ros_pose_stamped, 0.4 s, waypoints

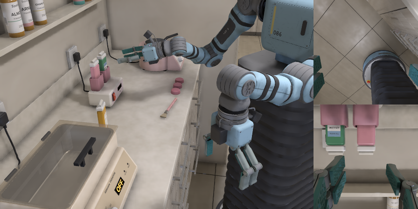R 467 -477 227, 68 -69 -25, 71 71 0, 63. L 552 212 176, 0 0 -100, 0 -100 0, 120. Camera 985 604 681, -46 -74 -50, -84 54 -3
right_pose: {position: {x: 0.4669, y: -0.4772, z: 0.2274}, orientation: {x: 0.303, y: 0.729, z: -0.235, w: 0.567}}
right_gripper: {position: 0.0627}
left_pose: {position: {x: 0.5521, y: 0.2120, z: 0.1756}, orientation: {x: -1.000, y: 0.000, z: 0.000, w: 0.000}}
left_gripper: {position: 0.1200}

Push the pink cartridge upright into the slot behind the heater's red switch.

finished: true
